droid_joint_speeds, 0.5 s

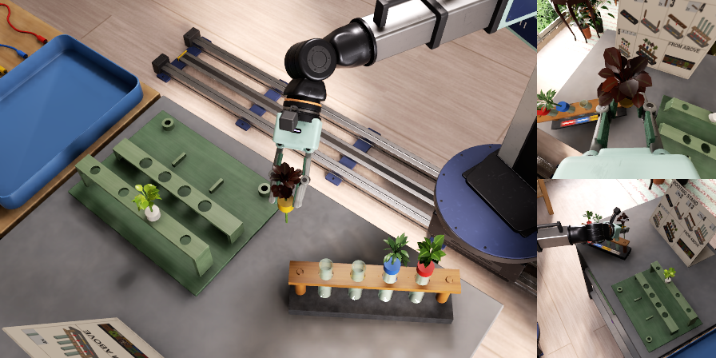R joints 4 94 106 108 45 -60 120, 855 77 278, 59 57 -57, 69 -72 0, 27. Torso joints 690. Base. Camera 1137 563 1164, -26 -50 -83, -85 53 -5

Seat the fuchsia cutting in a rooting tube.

[-0.23, -0.05, -0.040, -0.040, 0.01, 0.05, -0.03, 1.00, 0.000, 0.000, 0.000, 0.000]
